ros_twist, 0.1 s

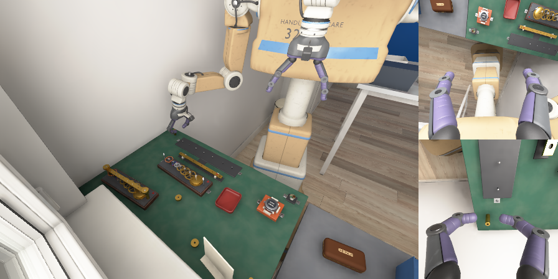R 218 -491 880, -6 -16 -98, 94 -34 -1, 37, tips 0 -27 130, 0 26 131. L 283 -29 1191, 0 0 -100, 0 -100 0, 126, tips 0 75 146, 0 -74 147. Base. Camera 853 -55 1448, -70 -31 -64, -38 92 -2

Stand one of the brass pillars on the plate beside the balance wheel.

right_twist: {linear: {x: -0.028, y: -0.082, z: 0.001}, angular: {x: 0.00, y: 0.00, z: 0.00}}
right_gripper: {position: 0.026}
right_thumb: {thumb_x: 0.000, thumb_y: 0.000, thumb_z: 0.000}
right_index: {index_x: 0.000, index_y: 0.000, index_z: 0.000}
left_twist: {linear: {x: 0.000, y: 0.000, z: 0.000}, angular: {x: 0.00, y: 0.00, z: 0.00}}
left_gripper: {position: 0.126}
left_thumb: {thumb_x: 0.000, thumb_y: 0.000, thumb_z: 0.000}
left_index: {index_x: 0.000, index_y: 0.000, index_z: 0.000}
cmd_vel: {linear: {x: 0.000, y: 0.000}, angular: {z: 0.00}}
